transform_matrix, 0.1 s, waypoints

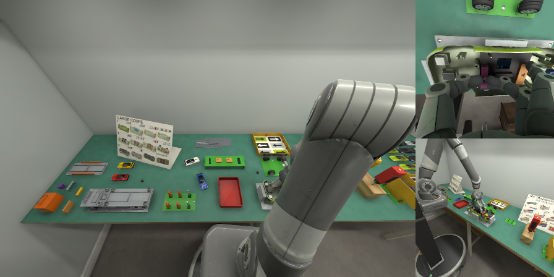R 384 -226 90, -4 -10 -99, 8 -99 10, 6, tips 0 -17 158, 30 95 176, 0 13 161, -30 95 176. Base. Camera 21 163 812, 70 5 -71, 8 -100 0
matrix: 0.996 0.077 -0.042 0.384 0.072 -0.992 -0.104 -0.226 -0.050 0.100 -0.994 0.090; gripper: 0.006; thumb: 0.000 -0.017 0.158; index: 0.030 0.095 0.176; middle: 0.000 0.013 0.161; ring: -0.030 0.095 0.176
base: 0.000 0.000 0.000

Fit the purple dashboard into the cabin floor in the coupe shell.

matrix: 0.996 0.078 -0.049 0.384 0.071 -0.990 -0.124 -0.226 -0.058 0.120 -0.991 0.088; gripper: 0.000; thumb: 0.000 -0.010 0.154; middle: 0.000 0.002 0.155
base: 0.000 0.000 -0.001
